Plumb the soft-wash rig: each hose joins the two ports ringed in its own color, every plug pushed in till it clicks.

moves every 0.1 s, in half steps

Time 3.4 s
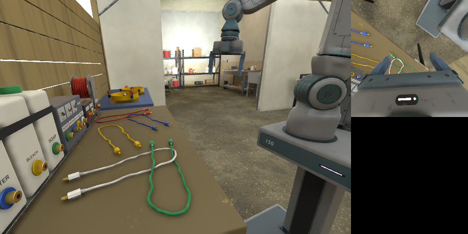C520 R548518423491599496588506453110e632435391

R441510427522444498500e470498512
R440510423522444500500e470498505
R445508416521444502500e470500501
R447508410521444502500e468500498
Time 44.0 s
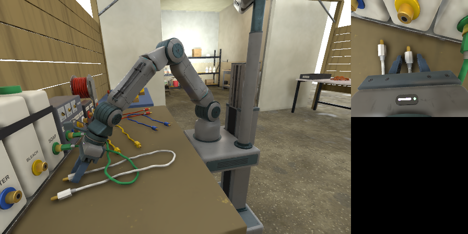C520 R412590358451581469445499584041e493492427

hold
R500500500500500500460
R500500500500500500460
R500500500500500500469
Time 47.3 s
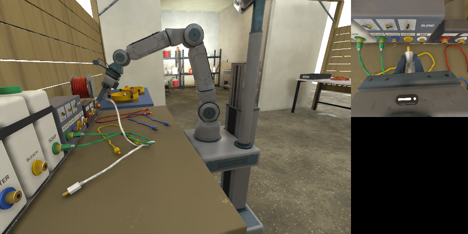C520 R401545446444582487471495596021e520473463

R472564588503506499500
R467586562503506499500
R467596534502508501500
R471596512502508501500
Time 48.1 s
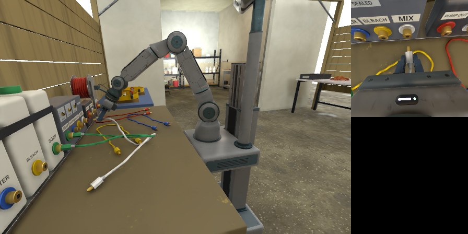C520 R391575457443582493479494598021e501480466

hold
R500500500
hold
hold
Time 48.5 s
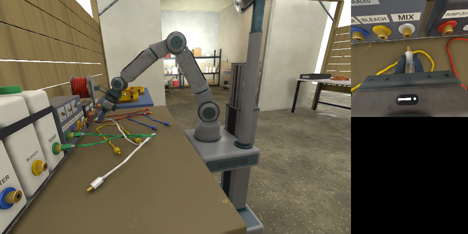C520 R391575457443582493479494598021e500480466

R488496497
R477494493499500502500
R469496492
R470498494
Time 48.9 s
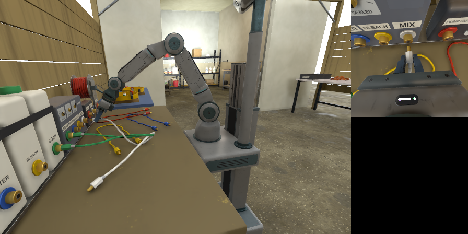C520 R387574456443581492479495598021e498481465

R474500496
R476502495
R476500495
R476500495
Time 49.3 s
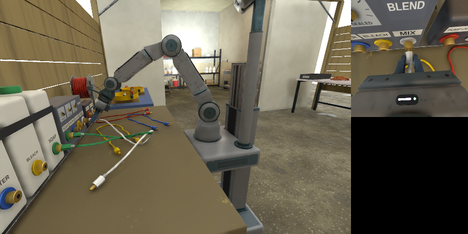C520 R382574455443582492479495598021e494483464

R476500495501500503500
R477500493500500504500
R474502494
R473502493500498506500
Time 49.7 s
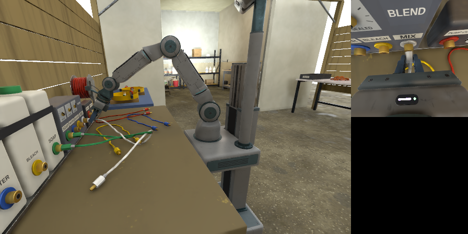C520 R381574454443582493480494598021e492485464

R474502494
hold
hold
R479500494499498502500
hold
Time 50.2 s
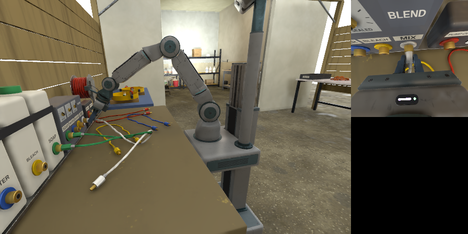C520 R380574454443582493479494598021e491485464

R475502492500500506500
R475502492498500510500
R481502494
R488500497499500504500
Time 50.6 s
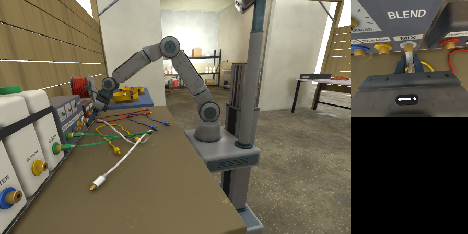C520 R380574454442581492479495598021e492485464

R496500500501500503500
R501500503502500501500
R502500501
R502500501
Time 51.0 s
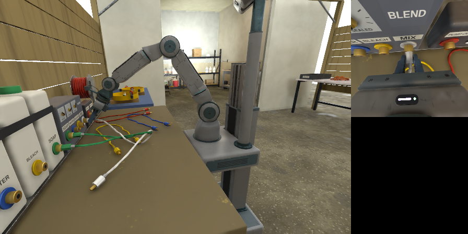C520 R380574454442581493479494598021e492484464

hold
hold
R502500501498500499521
hold
hold
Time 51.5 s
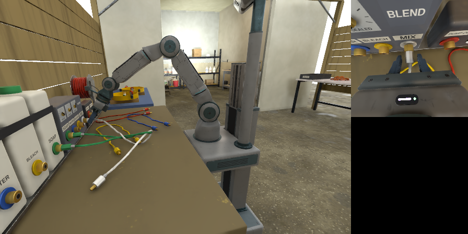C520 R381575455443582492480495598042e492484464

hold
R506490500
R516470504
R527452507499506502500
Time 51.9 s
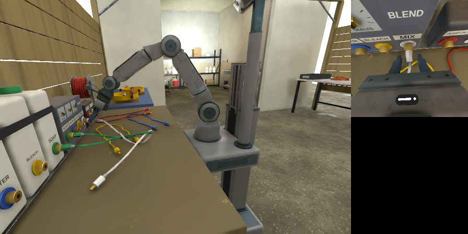C520 R382572455442581492479495598042e494483465

R535446510500518500500
R537456515500528500500
R534468522500536500500
R533482535498540499500
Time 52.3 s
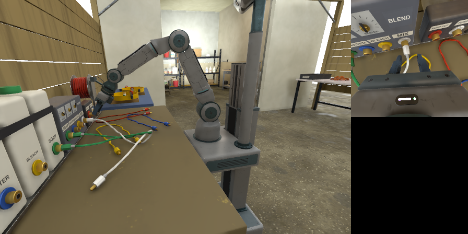C520 R389563458442581502496495600042e504478459

R531488540498540499500
R530494544501540498500
R529498546501540498500
R530498544500540500500
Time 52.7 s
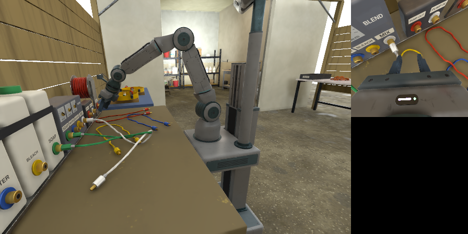C520 R395561466445581518524495597042e509477455

R529498546498540499500
R530498544498540499500
R530500544499540497500
R532500545500540500500
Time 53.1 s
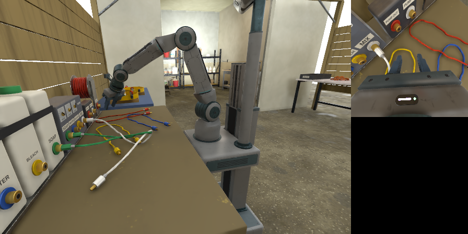C520 R401561475452582531550496587042e511476452

R532500545500540500500
R530502544500540500500
R530500544498540499500e494502500
R530500544498540499500
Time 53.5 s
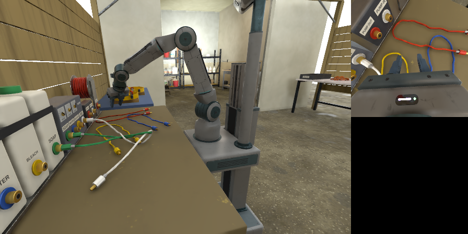C520 R407561484462582543572496570042e510477451

R532498545498540499500
R531500542500540500500
R531500542500540500500
R531502542500540500500
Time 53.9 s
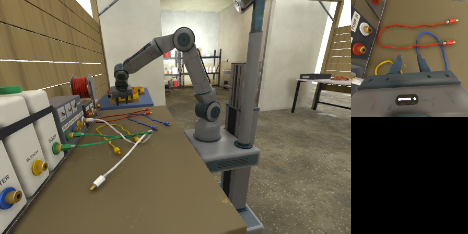C520 R414561493475582551588497547042e509477450

R531502542500540500500
R531500540500540500500
R533500541498540499500
R533502541498540499500
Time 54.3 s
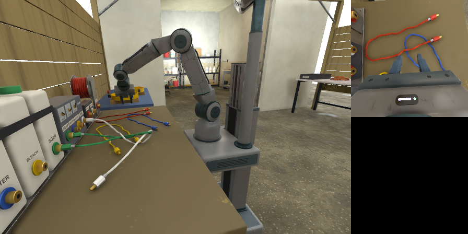C520 R420561501490582556598497521042e506479449

R531504542500540500500
R529502540500538500500
R531504540500540500500
R531504540500540500500
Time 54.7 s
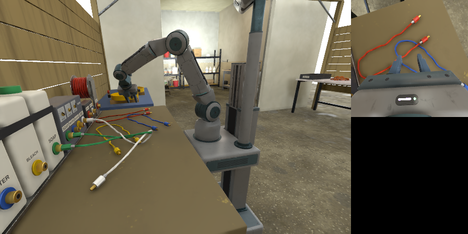C520 R427561510506583556600498493042e501481449

R532506539500540500500
R531506536499540502500
R530506538499540502500
R530510538500538500500
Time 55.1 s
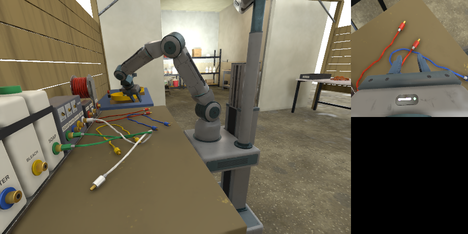C520 R433563517520583552594499465042e496483450

R531512536500538500500
R529516535500540500500
R528520533499540502500
R525526529500540500500
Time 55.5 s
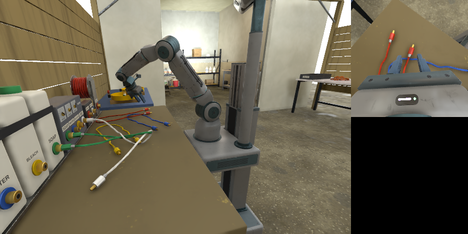C520 R439566524533583544581499441042e489487452

R524528527500540500500
R521532523500538500500
R518532520499534502500
R514528514500528500500
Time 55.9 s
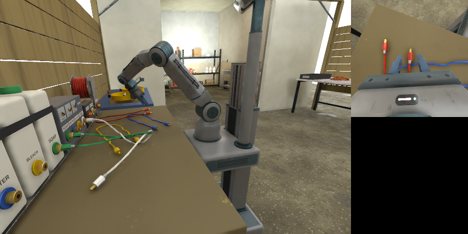C520 R443572529543583534562499422042e482492456

R509522510500522500500
R505514504502514501500
hold
R502500501500502500500
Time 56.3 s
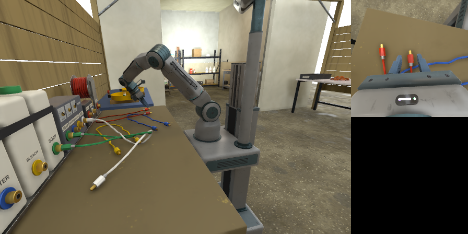C520 R445575531547583530553500415042e478495457

hold
hold
R504514500499500502500
R507530498499500504500
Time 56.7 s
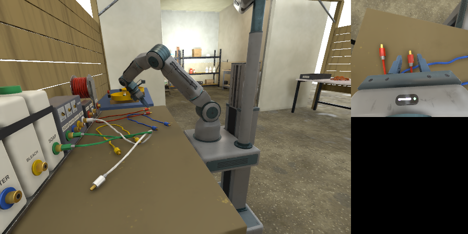C520 R445576531547583529553500415042e478495457

R506546500497502503500
R504552500497502503500
R502550501
R502540501
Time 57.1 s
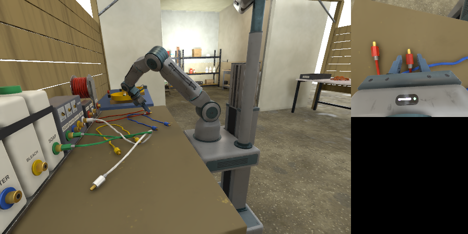C520 R446586531545585527552499415042e476497458

R502530501
R500522500
R500512500
hold
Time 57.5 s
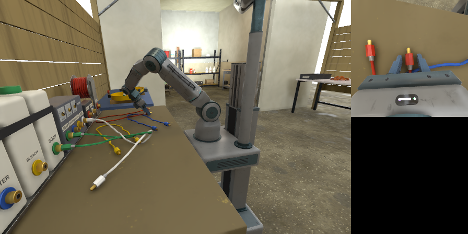C520 R446590531545585527552500415042e474499458

hold
R500504500499500502460
hold
R501504498
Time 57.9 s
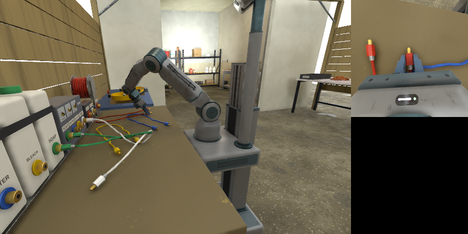C520 R446590531544585527552500415021e474499458

hold
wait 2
R498484495498498499500
R494466493498492499500
R490454494500482500500
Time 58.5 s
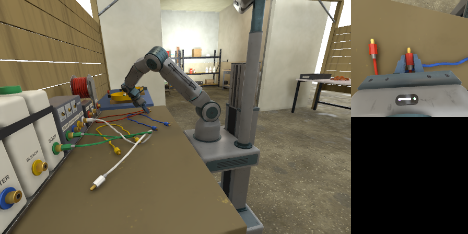C520 R446586530544585528555500417021e476497458

R491458496501470498500
R487464495499464497500
R487468495498462499500
R482470491498460499500
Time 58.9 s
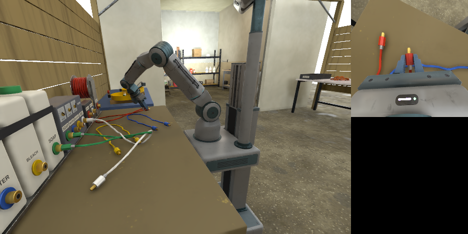C520 R443579529536585538574498433021e482492455

R479472487500460500500
R476476484501460498500
R475480481501460498500
R473482481500460500500
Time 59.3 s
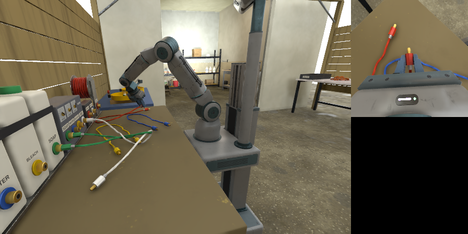C520 R438574526525585547590497456021e489487453

R472486478500460500500
R470490477498460499500
R468492477499460497500
R470492477501460498500
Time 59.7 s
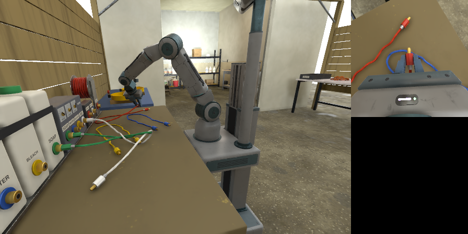C520 R432572521513585551598496483021e494484452

R468494477500460500500
R469494475500460500500
R468496477500460500500
R469496475501460498500
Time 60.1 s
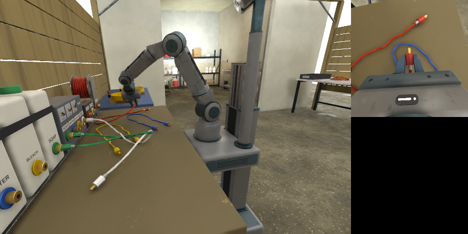C520 R425571517498585553599496511021e498482452

R467496474500460500500
R467498474500460500500
R469498475500460500500
R470498473501460498500
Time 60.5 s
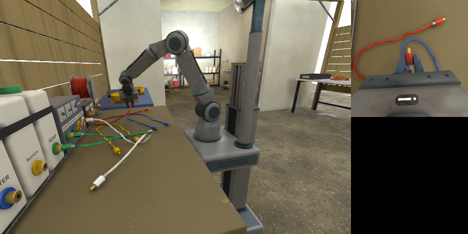C520 R419571511484585551592495538021e502480453

R470498473501460498500
R470500473500460500500
R469500475500460500500
R468498472502460501500
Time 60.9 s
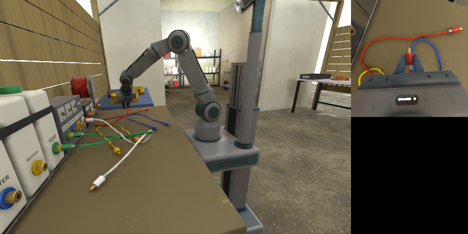C520 R413571506471584545578494562021e504479455

R468498472502460501500
R469500470500460500500
R470500473500460500500
R468500472502460501500
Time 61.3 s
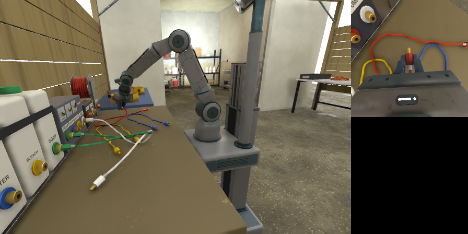C520 R406571500460584536558493581021e505478458

R469498470502460501500
R471500471502460501500
R471500471501460498500
R470502473501460498500
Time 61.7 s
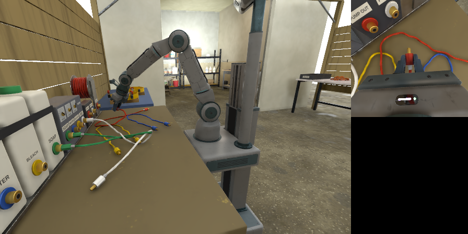C520 R400571494452584525534492594021e504478462

R468502472502460501500
R470502473502460501500
R470502473502460501500
R469506475500460500500
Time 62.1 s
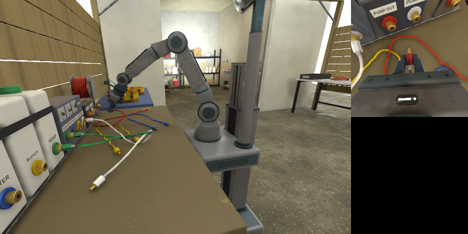C520 R394572489447584512507490599021e502479469

R468510477500460500500
R469510481502464501500
R470510484502468501500
R471512486500476500500
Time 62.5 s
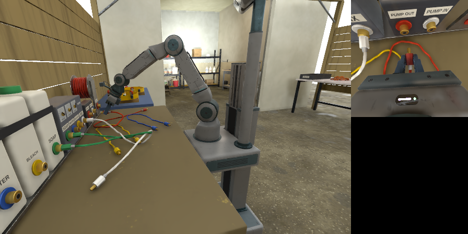C520 R387574485445584499483490598021e498482477

R473514492500486500500
R483510495500494500500
hold
hold
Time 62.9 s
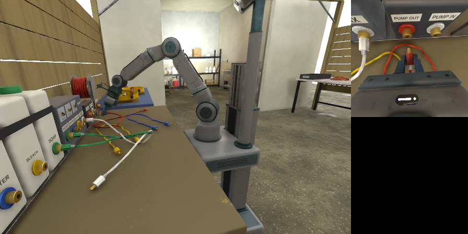C520 R384575485445584497479490597021e495484479

hold
hold
R491496496501500498500
R480492492501500496500
